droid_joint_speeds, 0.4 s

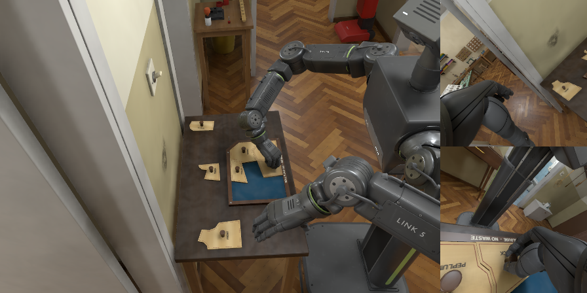R joints 70 41 -98 95 111 -70 -99, 392 -125 828, 2 1 -100, -80 61 -1, 8, tips 12 27 105, 20 48 106, 6 49 106, -8 34 54, -17 33 49. L joints 18 108 4 127 95 -67 40, 414 338 1175, 0 0 -100, -100 0 0, 81, tips 13 10 103, 18 -89 104, 3 -90 105, -11 -90 102, -24 -88 86. Torso joints 743. Base. Camera 484 696 1806, 8 -68 -73, -100 -5 -6

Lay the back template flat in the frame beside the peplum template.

[0.00, -0.01, 0.00, -0.02, 0.00, -0.01, -0.01, 0.82, -0.001, -0.014, 0.002, 0.001, 0.013, 0.001, 0.000, 0.014, 0.003, 0.000, 0.000, 0.000, 0.000, 0.000, 0.000, 0.00, 0.00, 0.00, 0.00, 0.00, 0.00, 0.00, 0.00, 0.000, 0.000, 0.000, 0.000, 0.000, 0.000, 0.000, 0.000, 0.000, 0.000, 0.000, 0.000, 0.000, 0.000, 0.000, 0.000, 0.000, 0.000, 0.000]
